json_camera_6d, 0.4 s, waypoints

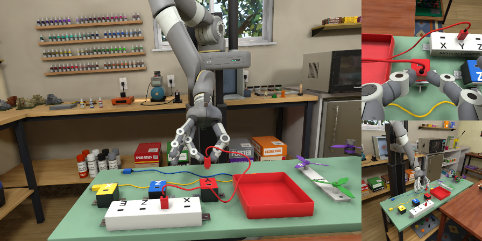R 74 99 631, 0 84 -54, -100 2 4, 12, tips 0 -20 176, 30 94 176, 0 16 177, -30 94 176. Base. Camera 354, -6 -97 -23
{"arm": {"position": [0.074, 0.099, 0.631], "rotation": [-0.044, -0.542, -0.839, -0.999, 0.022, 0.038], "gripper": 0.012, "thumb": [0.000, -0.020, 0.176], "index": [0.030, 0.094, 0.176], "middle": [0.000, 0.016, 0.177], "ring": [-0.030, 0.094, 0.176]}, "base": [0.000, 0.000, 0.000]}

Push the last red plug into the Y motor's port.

{"arm": {"position": [0.072, 0.115, 0.599], "rotation": [-0.063, -0.567, -0.821, -0.998, 0.028, 0.057], "gripper": 0.000, "thumb": [0.000, -0.008, 0.172], "index": [0.030, 0.094, 0.176], "middle": [0.000, -0.001, 0.170], "ring": [-0.030, 0.095, 0.176]}, "base": [0.000, 0.000, 0.000]}
